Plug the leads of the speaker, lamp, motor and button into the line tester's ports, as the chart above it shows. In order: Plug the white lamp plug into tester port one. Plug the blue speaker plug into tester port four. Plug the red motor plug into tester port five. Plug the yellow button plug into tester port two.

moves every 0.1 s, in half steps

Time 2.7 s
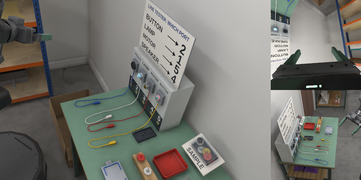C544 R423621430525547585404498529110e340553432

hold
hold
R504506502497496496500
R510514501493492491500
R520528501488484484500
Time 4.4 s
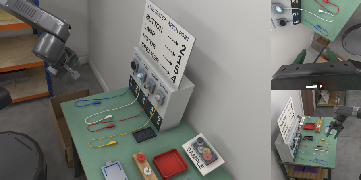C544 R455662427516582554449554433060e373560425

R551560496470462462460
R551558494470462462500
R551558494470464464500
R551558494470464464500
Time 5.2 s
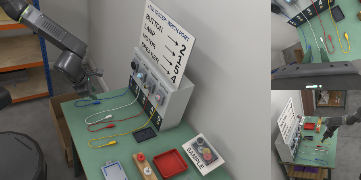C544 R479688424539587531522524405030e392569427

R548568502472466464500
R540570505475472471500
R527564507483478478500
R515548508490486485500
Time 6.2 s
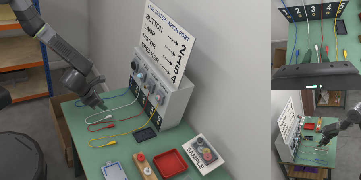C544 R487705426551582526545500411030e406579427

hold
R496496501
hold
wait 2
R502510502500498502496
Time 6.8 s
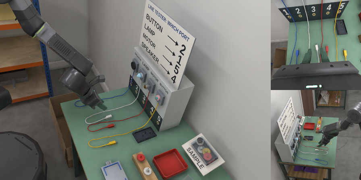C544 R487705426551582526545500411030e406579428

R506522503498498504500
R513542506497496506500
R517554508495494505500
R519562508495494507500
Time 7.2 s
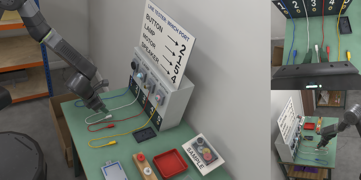C544 R490714427547584525548500412026e412585428

R517556506495496507500
R513544506498498504500
R507530505
R503522504500498500500
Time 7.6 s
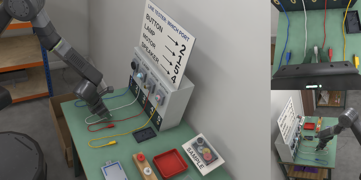C544 R493724428543587525549500413026e420593429

R504516502
R502510502
R500502500
hold
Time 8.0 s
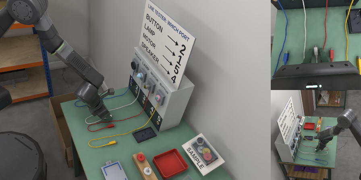C544 R494726429543587525550500414026e421595429

R498498500500500500474
hold
hold
hold
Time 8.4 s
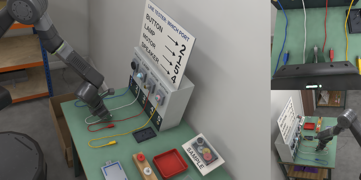C544 R494726429543587525550500414012e421595429

hold
hold
R500488504
R501476510
R503454521
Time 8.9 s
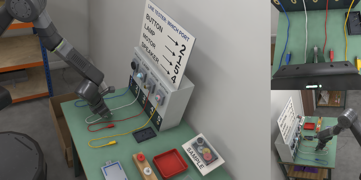C544 R494724430543587525550500414012e420594430

R508440533
R513438554500502500500
R518448579
R520470595500504500500
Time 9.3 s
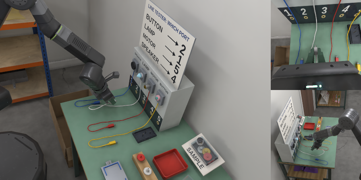C544 R497712441543587525550500413012e415588438

R522488601
R521500603500504498500
R521500603500504498500
R523504594500504498500
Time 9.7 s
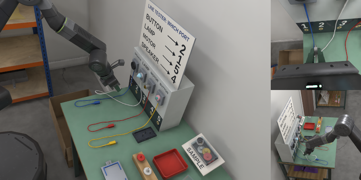C544 R503711466544587523547500411012e415590452

R526510580
R529516558500502500500
R531518542
R527516526
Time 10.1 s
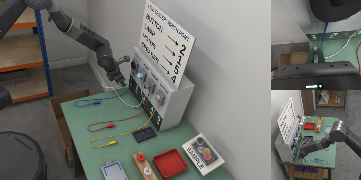C544 R509715477544587522545500411012e418596460

R518512514
R509506505
hold
hold
hold
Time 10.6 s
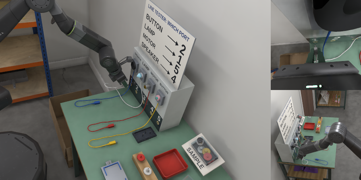C544 R512717479544587522545500411012e420600461

hold
hold
R496498498
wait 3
R500496500
R506496503
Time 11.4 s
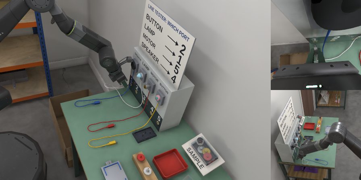C544 R512717479544587522545500411012e420599461

R507498505
R507498505
R507498505
R507498505
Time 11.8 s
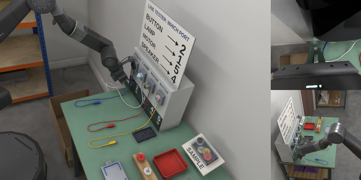C544 R514717480544587522545500411012e421601462

R509496505
R509496505
R509498505
R511498505
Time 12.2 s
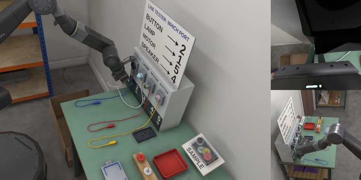C544 R515717480543587522545500411012e422602462

R513498508
R513498508
R511498505
R513498508502500496500
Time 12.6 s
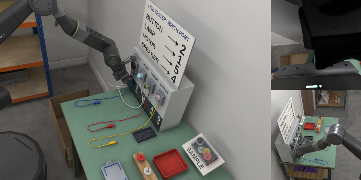C544 R517717481543588522545500411012e422603462

R515498508
R500498500500500498500
hold
hold
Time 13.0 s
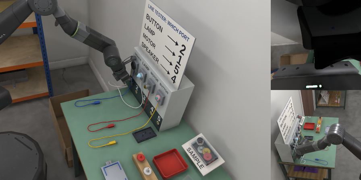C544 R517717481543587522545500411012e422603462

hold
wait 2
R498498500502500496500
R496498500
R494496497
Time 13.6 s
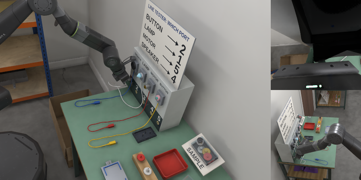C544 R517717481545587523545500411012e422602462

hold
hold
R496496500
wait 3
R498498500
hold
hold
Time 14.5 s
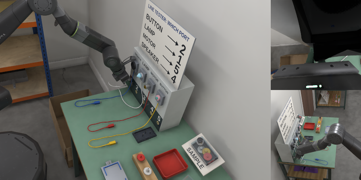C544 R517717481544587523545500411012e422602462

hold
R498498500500500500515
R498498500500500500514
hold
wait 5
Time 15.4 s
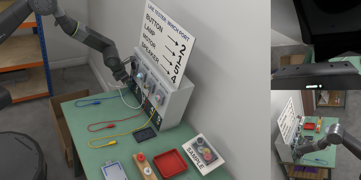C544 R517717481544587523545500411026e422602462

R489488495
R477478489
R462462479
R447456469500502498500
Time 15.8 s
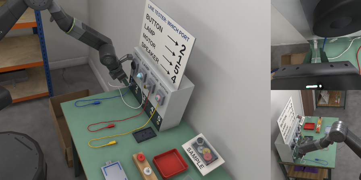C544 R511712478545586523545500411026e419597461

R431462455500504496500
R418480443503506494500
R415494437503508492500
R414504433503510492500
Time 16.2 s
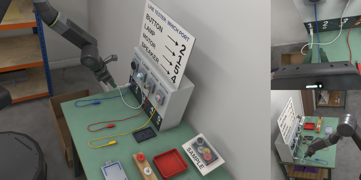C544 R496708467549584522541500409026e410585455

R414514433503510494500
R417522435503508494500
R427530442
R438530452500502498500
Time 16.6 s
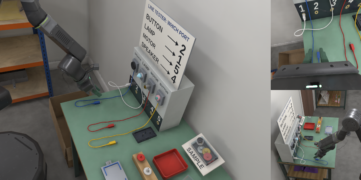C544 R478713453554581521536500407026e406580446

R456526468
R474518483
R487510494
hold
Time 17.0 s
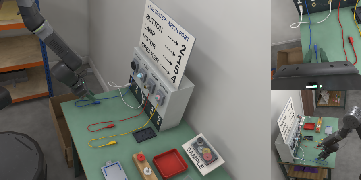C544 R473717449555581520536500407026e407580440

hold
R498498500
R498500500
R500506500500502500500
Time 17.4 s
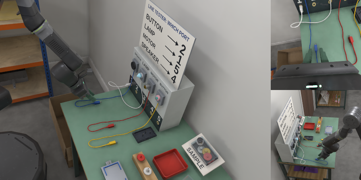C544 R473717449554581521536500407026e407580440

R504512502500504500500
R509520505500504500500
R511526505500504500500
R511526505
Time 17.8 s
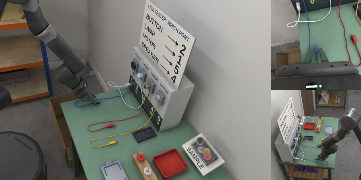C544 R475722450555581519533500405026e411584440

R508522503
R504518502
R504512502
R502506502
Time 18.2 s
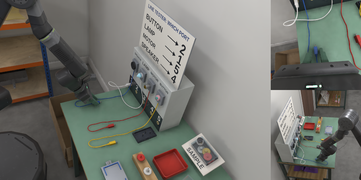C544 R477726451555581519533500405026e415587440

R500502500
hold
R498498500500502500474
hold
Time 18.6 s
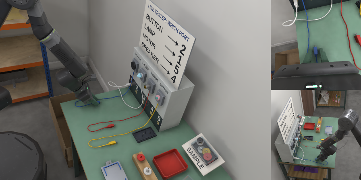C544 R477726451555581518532500405026e415588440

hold
hold
hold
hold
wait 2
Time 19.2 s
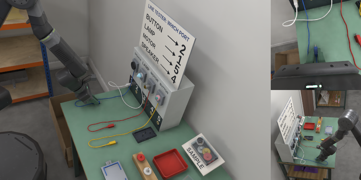C544 R477726451555582518532500405012e415588440

R500490498
R507476495
R517456492
R532440486
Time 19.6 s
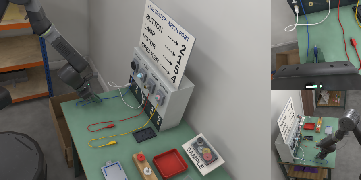C544 R480719449555582519532500405012e412585442

R553436476500498498500
R573444467500496498500
R586466458500494500500
R590486455500494500500
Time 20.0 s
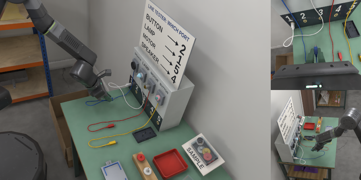C544 R496710442554582521536501407012e411584440

R593496451500492498500
R593498451498492498500
R593500451498492500500
R592500455500492500500
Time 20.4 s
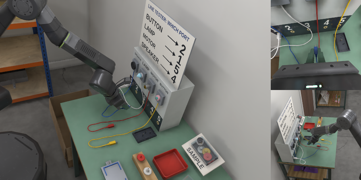C544 R514710433552582523541500409012e420593433

R585504462500492498500
R578508473500494498500
R564516490
R550520502500498498500
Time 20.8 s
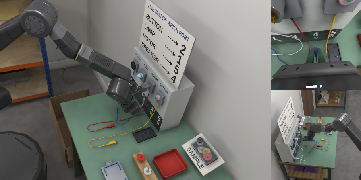C544 R532713427551582526545500411012e429606429

R535520510
R523514509
R509506505
hold
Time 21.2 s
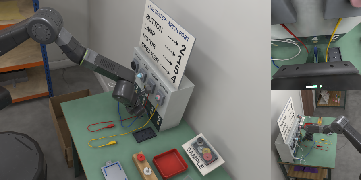C544 R537716428552581526545500411012e432613430

R498496500
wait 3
R500498500
R504498502
R507498505
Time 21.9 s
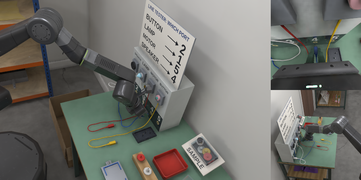C544 R537716428552581526545500411012e433613430

R509498505
R507498505
R507496505
R507496505
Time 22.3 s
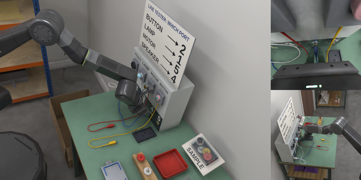C544 R539716429552581526545500411012e433615431

R509496505
R511496505
R513498508
R513498508
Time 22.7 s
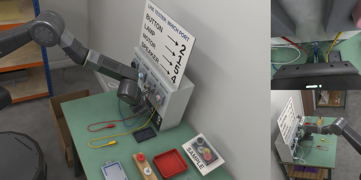C544 R541716430551582526545500411012e434617431

R513498508
R513498508
R513496508
R517498508
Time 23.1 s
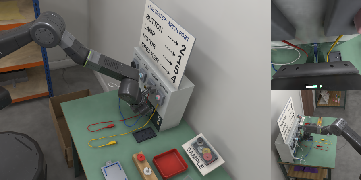C544 R541716430550582526545501411012e434617432

R500498500500500498500
hold
R500498502
hold
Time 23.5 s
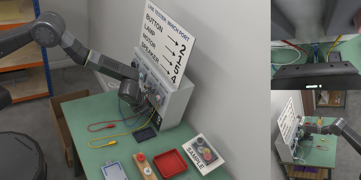C544 R541716430551582526545500411012e434617432

hold
hold
R498496502500502496500
R496496500
hold
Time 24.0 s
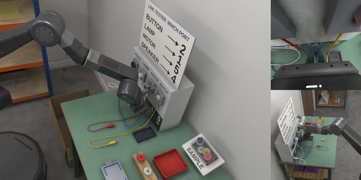C544 R541716430552581526545500410012e434616432

hold
R496496500500498500514
hold
hold
hold
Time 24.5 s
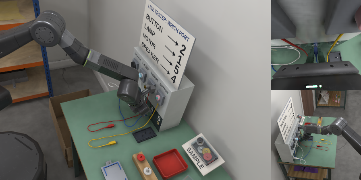C544 R541716430552581526545500411024e434616432

hold
hold
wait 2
R490492497
R483482492
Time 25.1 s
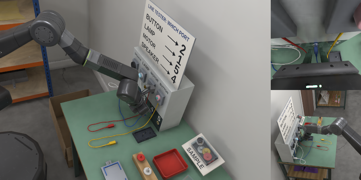C544 R540716430552582526545500411026e434615431

R468468484
R450462478
R429464471500504502500
R413478467499506506500
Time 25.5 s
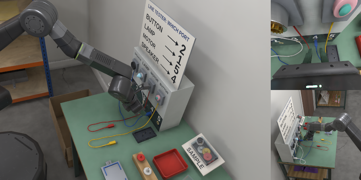C544 R530709426552582525544500410026e427604429

R404494466497506506500
R401508467497506506500
R401518469497506506500
R405526472497504506500
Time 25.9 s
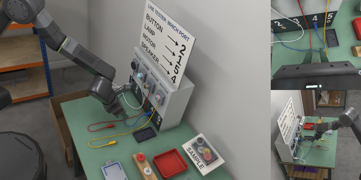C544 R510710419550584522540500408026e419593426

R419530474
R434530480500502502500
R455522486
R471514492500500502500
